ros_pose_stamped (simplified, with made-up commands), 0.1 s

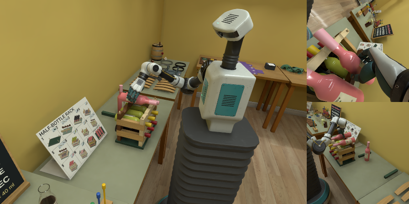R 438 -289 274, 29 -6 -95, 21 98 0, 51, tips 15 13 124, 21 79 125, 5 79 126, -12 78 122, -27 88 110. Base. Camera 285 865 902, 2 -88 -48, -99 -7 7
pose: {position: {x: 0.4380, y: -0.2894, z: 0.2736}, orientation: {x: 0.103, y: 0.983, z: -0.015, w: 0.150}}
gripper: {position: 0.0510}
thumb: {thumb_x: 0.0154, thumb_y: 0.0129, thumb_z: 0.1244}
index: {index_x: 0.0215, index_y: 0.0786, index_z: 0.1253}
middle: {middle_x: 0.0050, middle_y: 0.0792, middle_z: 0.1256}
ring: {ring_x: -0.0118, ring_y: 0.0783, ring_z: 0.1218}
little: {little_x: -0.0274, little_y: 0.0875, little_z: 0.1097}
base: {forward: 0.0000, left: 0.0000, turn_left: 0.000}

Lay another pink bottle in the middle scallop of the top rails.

pose: {position: {x: 0.4388, y: -0.2899, z: 0.2700}, orientation: {x: 0.104, y: 0.983, z: -0.016, w: 0.150}}
gripper: {position: 0.0365}
thumb: {thumb_x: 0.0154, thumb_y: 0.0487, thumb_z: 0.1154}
index: {index_x: 0.0204, index_y: 0.0600, index_z: 0.1218}
middle: {middle_x: 0.0044, middle_y: 0.0685, middle_z: 0.1229}
ring: {ring_x: -0.0114, ring_y: 0.0722, ring_z: 0.1208}
little: {little_x: -0.0276, little_y: 0.0886, little_z: 0.1097}
base: {forward: 0.0000, left: 0.0001, turn_left: 0.000}
